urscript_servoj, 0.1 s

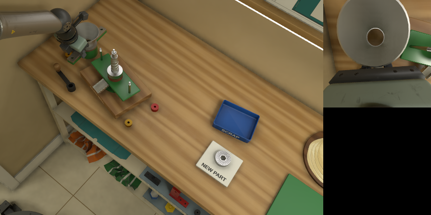R joints -29 54 -23 75 25 41 -5, 709 174 72, 26 3 -97, 10 -100 0, 28. Torso joints 578. Base. Camera 228 -472 1052, 44 23 -87, 60 -79 10
servoj([-0.5055, 0.9460, -0.4079, 1.3042, 0.4322, 0.7123, -0.0949])
rq_move(191)
set_torso([0.578])
set_base([0.000, 0.000, 0.0000])

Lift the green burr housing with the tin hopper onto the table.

servoj([-0.4990, 0.9694, -0.3928, 1.3162, 0.4410, 0.6665, -0.1002])
rq_move(252)
